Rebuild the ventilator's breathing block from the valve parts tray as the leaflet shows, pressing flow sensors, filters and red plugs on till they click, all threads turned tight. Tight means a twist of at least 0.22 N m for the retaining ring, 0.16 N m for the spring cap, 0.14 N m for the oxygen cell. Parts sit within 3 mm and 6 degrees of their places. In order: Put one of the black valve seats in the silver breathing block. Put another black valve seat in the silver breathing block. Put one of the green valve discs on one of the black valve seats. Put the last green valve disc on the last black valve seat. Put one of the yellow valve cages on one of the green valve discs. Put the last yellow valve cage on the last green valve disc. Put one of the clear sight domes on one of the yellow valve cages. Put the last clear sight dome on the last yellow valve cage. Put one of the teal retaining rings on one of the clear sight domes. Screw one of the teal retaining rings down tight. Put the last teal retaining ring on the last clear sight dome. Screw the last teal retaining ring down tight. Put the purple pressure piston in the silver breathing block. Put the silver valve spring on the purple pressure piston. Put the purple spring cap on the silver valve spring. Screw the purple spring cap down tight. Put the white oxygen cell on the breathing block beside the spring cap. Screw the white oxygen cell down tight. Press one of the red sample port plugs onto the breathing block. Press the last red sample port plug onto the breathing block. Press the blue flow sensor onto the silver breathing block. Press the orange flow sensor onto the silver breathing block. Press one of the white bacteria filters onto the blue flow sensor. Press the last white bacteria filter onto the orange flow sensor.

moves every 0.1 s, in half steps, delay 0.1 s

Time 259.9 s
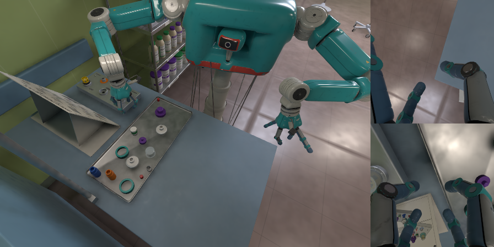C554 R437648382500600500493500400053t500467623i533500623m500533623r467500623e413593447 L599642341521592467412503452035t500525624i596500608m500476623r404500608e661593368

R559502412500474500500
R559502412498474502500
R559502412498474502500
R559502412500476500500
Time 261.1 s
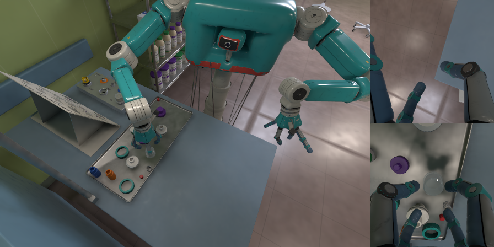C554 R462658343500600500532500405053t500467623i533500623m500533623r467500623e437602410 L599642341521592467412503452035t500525624i596500608m500476623r404500608e661593368

R502502502
R502526500
R502550498
R500554498
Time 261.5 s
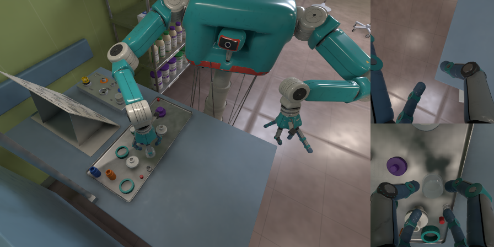C554 R462664342500600500532500405053t500467623i533500623m500533623r467500623e439604410 L599642341521592467412503452035t500525624i596500608m500476623r404500608e661593368

R502546500
R500524502
hold
hold
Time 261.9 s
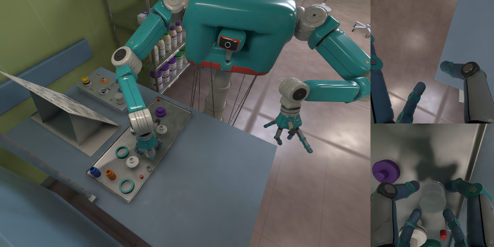C554 R462670342500600500533500405053t500467623i533500623m500533623r467500623e441607410 L599642341521592467412503452035t500525624i596500608m500476623r404500608e661593368

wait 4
R502496502
hold
hold
Rt500504500i496500500m500496500r504500500
Rt500505500i495500500m500495500r505500500
Rt500505500m500495500r505500500
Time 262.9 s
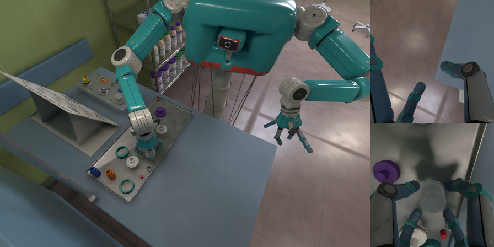C554 R463670342500600500533500405050t500469623i532500623m500532623r468500623e441607410 L599642341521592467412503452035t500525624i596500608m500476623r404500608e661593368

Rt500505500i495500500m500495500r505500500
Rt500505500i495500500m500495500r505500500
Rt500505500m500495500r505500500
Rt500505500i495500500m500495500r505500500
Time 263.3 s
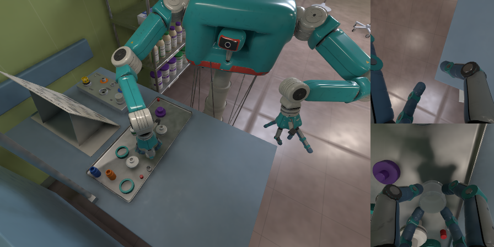C554 R463670342500600500533500405038t500475623i526500623m500526623r474500623e441607410 L599642341521592467412503452035t500525624i596500608m500476623r404500608e661593368

Rt500501500i499500500m500499500r501500500
Rt500505498i493500498m500493497r507500497
Rt500509496i487500495m500486494r513500494
R500492502t500512494i483500492m500482492r517500492e496492499
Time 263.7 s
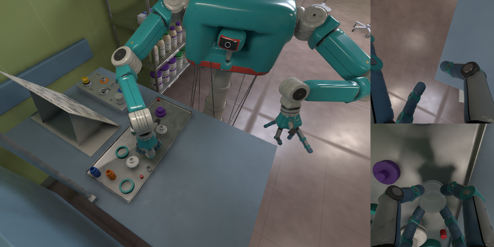C554 R463670342500600500533500405035t500476623i524500623m500525623r476500623e441607410 L599642341521592468412503452035t500525624i596500608m500476623r404500608e661593368

R502466502m500483493r516500493e488480498
R497436505t500511495i484500493
R481424523500508500500
R461428543500516500500
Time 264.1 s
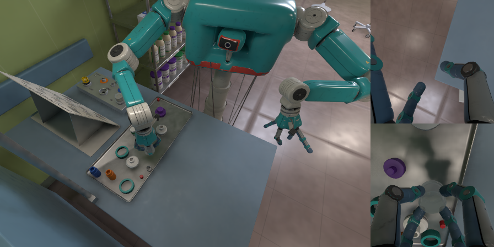C554 R461659344500600500530500405034t500477622i524500623m500524623r476500622e436602412 L600642341521592468412503452035t500525624i596500608m500476623r404500608e661593368

R440448563500522500500
R429470577500524500500
R423482584500526498500
R424486582500526498500
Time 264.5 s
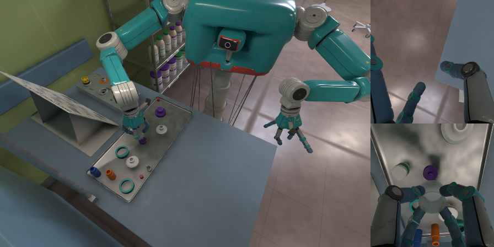C554 R447652359500600499513499401034t500477622i524500623m500524623r476500622e422598428 L599642341521592468412503452035t500525624i596500608m500476623r404500608e661593368

R424488580502526500500
R424488582502526500500
R424488582500528500500
R424488582500528500500
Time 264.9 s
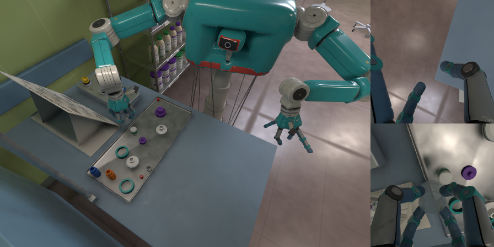C554 R430650377500600500493500400034t500477622i524500623m500524623r476500622e412593447 L599642341521592468412503452035t500525624i596500608m500476623r404500608e661593368

R422488582500526498500
R422488580500526498500
R424488582502526500500e490436580
R424488580502526500500e496426571 Le500496500
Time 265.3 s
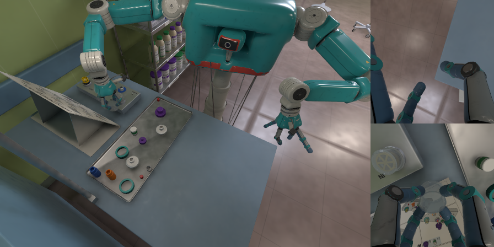C554 R413647394500600500473500404034t500477622i524500623m500524623r476500622e408581466 L599642341521592468412503452035t500525624i596500608m500476623r404500608e661593368

R422488582500528500500
R424490582500528500500
R422486582500526500500
R424488580500526500500
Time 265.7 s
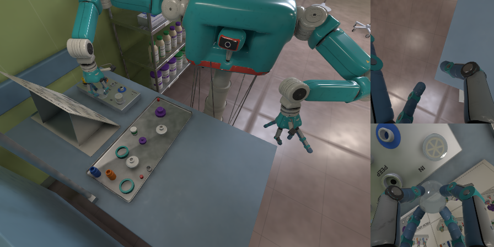C554 R396645412500600500454500411034t500477622i524500623m500524623r476500622e410563478 L599642341521592468412503452035t500525624i596500608m500476623r404500608e661593368

R424488580500526500500
R424490582502526500500
R422490582502528500500
R422490582500528500500
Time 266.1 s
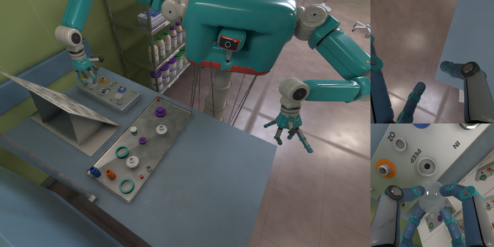C554 R380643430500600500437500422034t500477622i524500623m500524623r476500622e414550479 L599642341521592467412503452035t500525624i596500608m500476623r404500608e661592368

R424496580500526500500
R429506577500524500500
R452526553500516500500
R476540528500510500500
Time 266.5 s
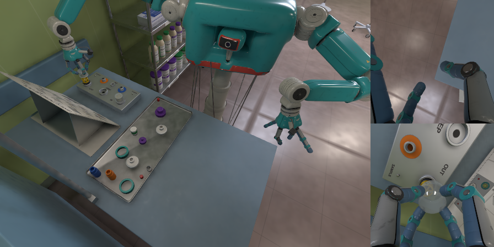C554 R366645445500600500425500434034t500477622i524500623m500524623r476500622e414551480 L599642341521592467412503452035t500525624i596500608m500476623r404500608e661593368

R492528511
R500508502
hold
hold
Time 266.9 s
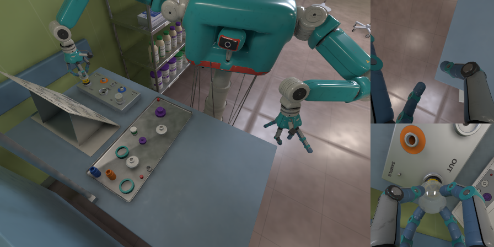C554 R365649446500600500424500435034t500477622i524500623m500524623r476500622e413554481 L600642341521592467412503452035t500525624i596500608m500476623r404500608e661593368

hold
R498502500
R496504497
R498506498
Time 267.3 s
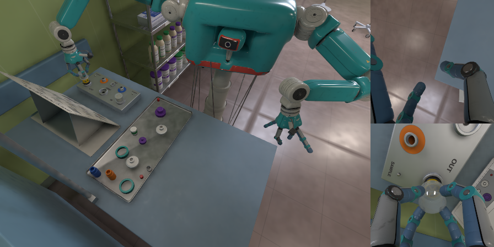C554 R364650445500600500424500435034t500477622i524500623m500524623r476500622e412555481 L600642341521592467412503452035t500525624i596500608m500476623r404500608e661593368

R500508500
R500510502
R500508502
R500508500
